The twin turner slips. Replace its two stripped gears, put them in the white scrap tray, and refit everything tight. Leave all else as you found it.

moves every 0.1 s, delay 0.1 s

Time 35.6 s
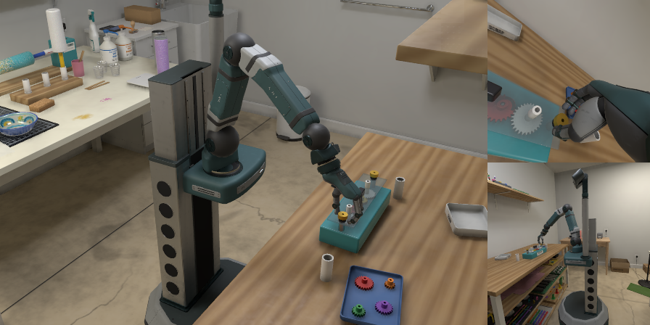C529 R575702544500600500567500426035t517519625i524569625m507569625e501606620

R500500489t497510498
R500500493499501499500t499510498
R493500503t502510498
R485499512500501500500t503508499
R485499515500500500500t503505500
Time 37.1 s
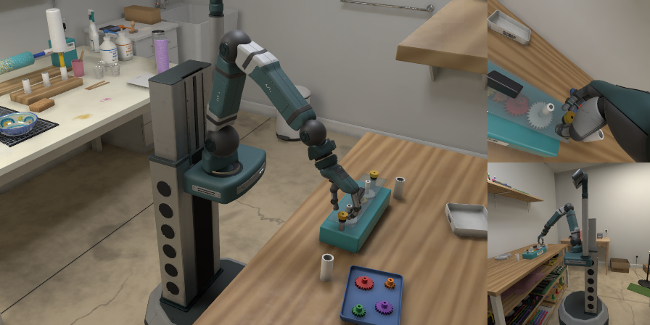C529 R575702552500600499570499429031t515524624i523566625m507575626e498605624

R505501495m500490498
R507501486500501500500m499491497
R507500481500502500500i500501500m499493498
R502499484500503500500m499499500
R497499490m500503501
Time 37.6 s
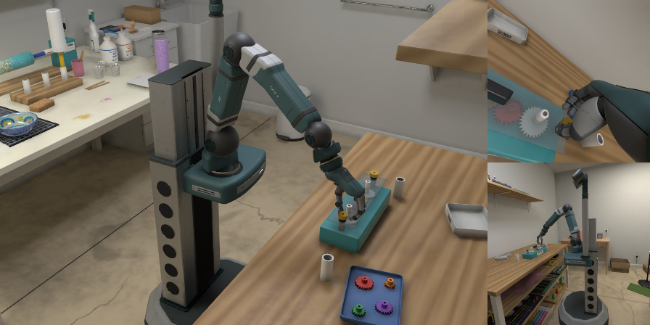C529 R578702547500600500570500428030t516522625i524569626m506565624e501606621

R492500493500502500500m500505502
R491500492500502500500t496505499
R493500490500502500500t495507499
R497500489500502500500t495509499
R500500489t496510499
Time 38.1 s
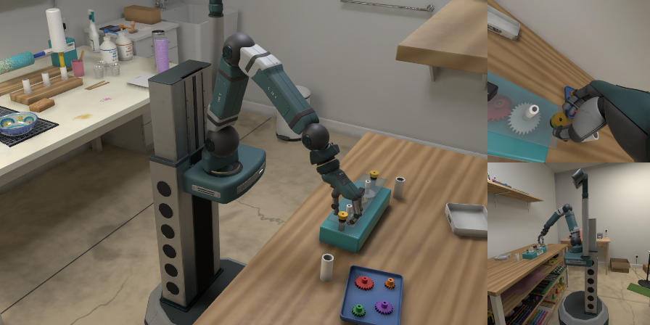C529 R575702543500600500567500425036t515519625i524570626m506569626e501606620

R500499493t499511499
R493499502499501500500t501510499
R487500510t503508499
R489500510t503505499
Rt503497500
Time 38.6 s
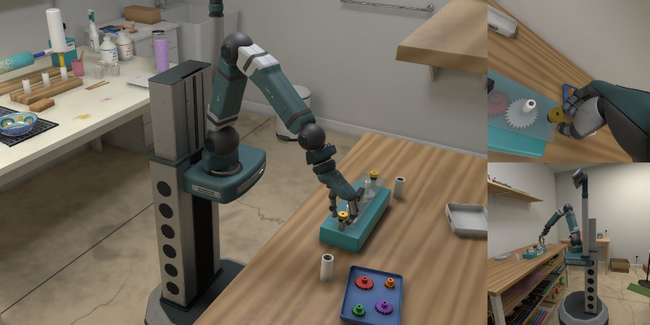C529 R571702544500600500565500424025t513529624i524570626m506569626e500606621

Rt502495501
Rt501494501
R499500501500500500500
R497500506
R496499511
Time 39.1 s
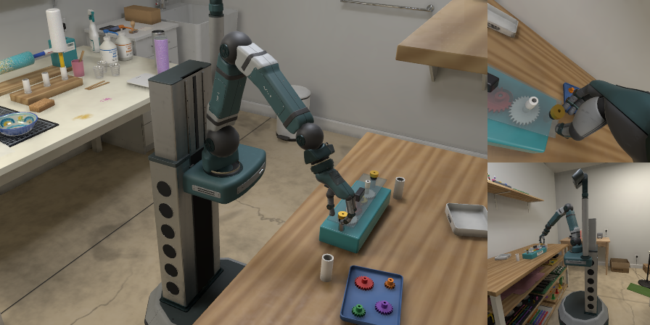C529 R571702544500600500566500424030t515525625i524570626m506569626e499606622

R502499510500498500500
R509500508500497500500i500496499
R511501508500497500500i500492499
R509500509500497500500i500492499
R507500510501497500500i500493499m501499499
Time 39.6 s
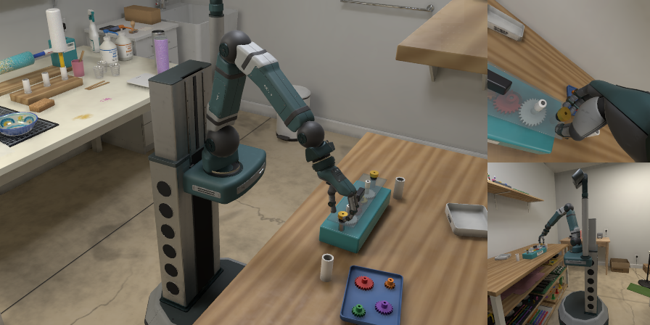C529 R573702548500600499568499427032t515524625i524572626m506571626e498605623

R507500511501497501500i500494499
R504500512i500497499m501495498
R503500510500498500500i500502500m500493498
R503500503m500491498
R505500495500500500500i500503501m500491498
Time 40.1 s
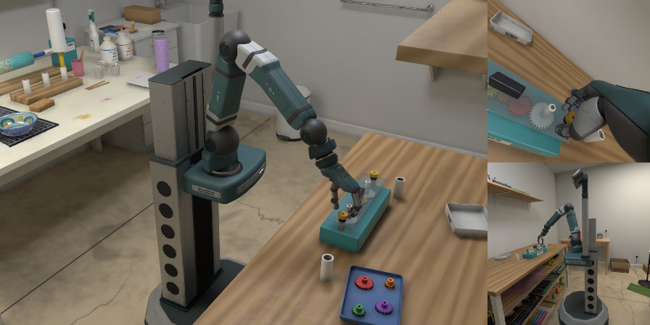C529 R576702553500600500571500430032t515524625i524567625m507574626e498605624

R507500486500502500500m500491498
R507500481500502500500m499494498
R502501484500502500500m499500500
R497500490500502500500m500504501
R492500493500502500500t498504499
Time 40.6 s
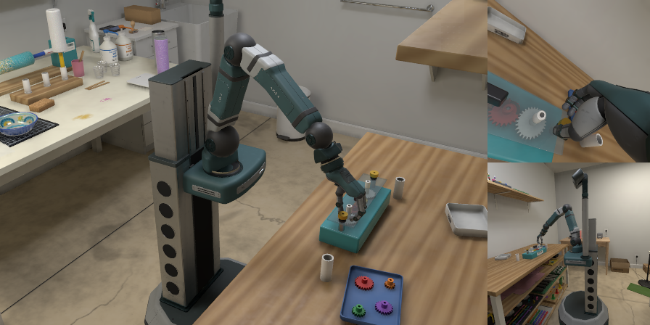C529 R578702546500600500569500428032t517520625i524569626m506565624e502606620

R491500492500502500500t496505499m500503501
R493500490500502500500t494507499
R497500489500502500500t494509498
R500500489t496510498
R499499492499501499500t498511498
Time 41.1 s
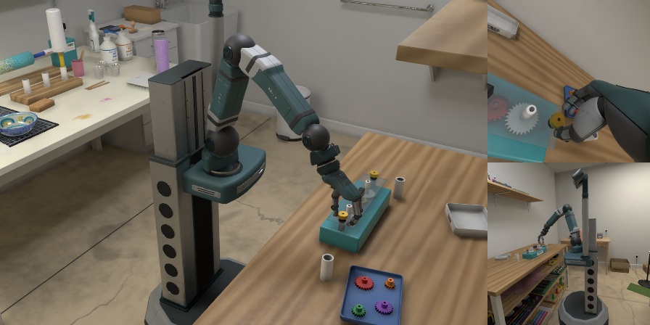C529 R575702542499600501566501425035t513519625i524569626m506569625e502607619

R493499503t501510499
R485500513500501500500t503508499
R485499516500500500500t504504500
R492499514500499500500t503497501
R502500510500498500500t502495501
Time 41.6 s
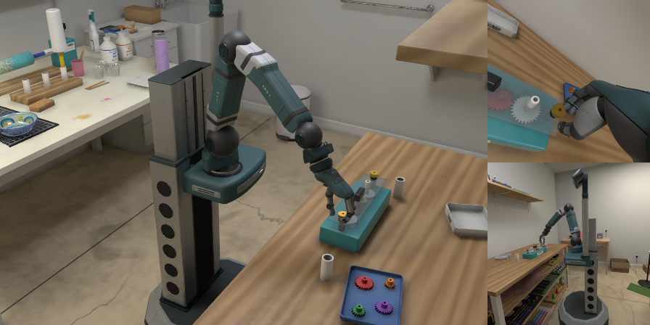C529 R570702545500600500565500424024t513530623i524570626m506569625e498605622

R509501508501497500500t501494501
R511501508501497501500i500493499
R509501509500497500500i500492498
R508500510500497500500i500493498
R507500512500497500500i500494498
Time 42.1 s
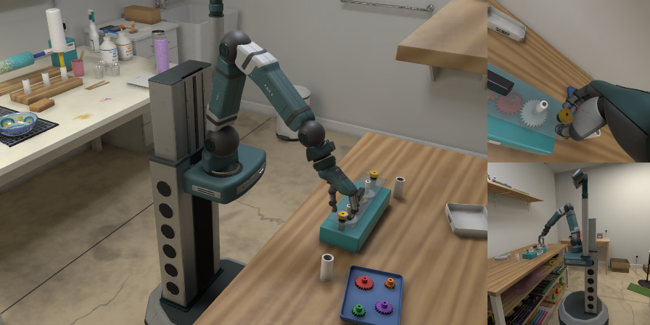C529 R574702549500600499569499427032t515524624i524570625m506573626e498605623

R505501511m501495498
R503501510501498500500i500502501m501493498
R503501503m500491498
R505500495i500503501m500491498
R507500486500501500500m499491498
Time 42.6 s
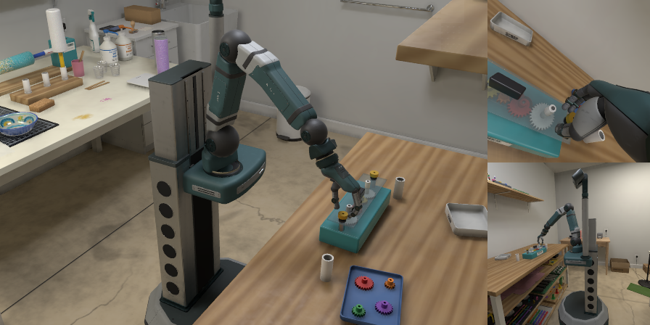C529 R576702552500600500571500429031t515524624i524568625m507572626e499605624

R507500481500502500500
R502500484500502500500m499500500
R497500490500502500500m500504501
R492500493500502500500t497504499
R491500492500503500500t496505499
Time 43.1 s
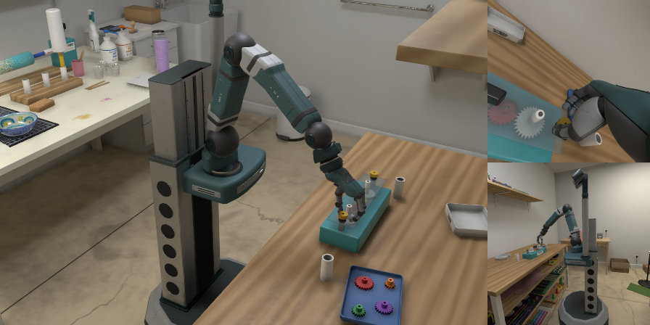C529 R577702546500600500569500427034t519520625i524569625m506567625e502606620

R493500490t494507499
R497500489499502500500t495509499m500501500
R500500489t496510498
R500499493500501500500t499511498
R494499502500501500500t501510498
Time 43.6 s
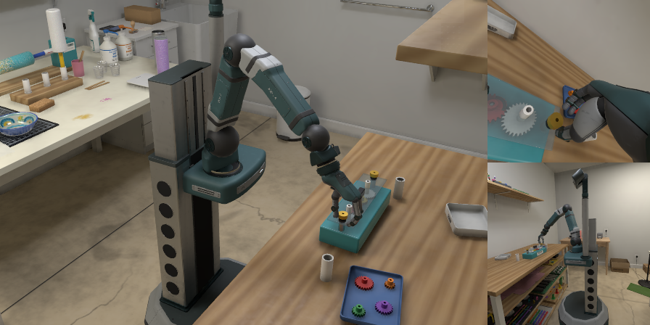C529 R574702541500600500566500425033t511521624i524569625m506570625e502607619

R487500510t503508499
R489500510t504504500
Rt503498501
Rt502495501
Rt501494501
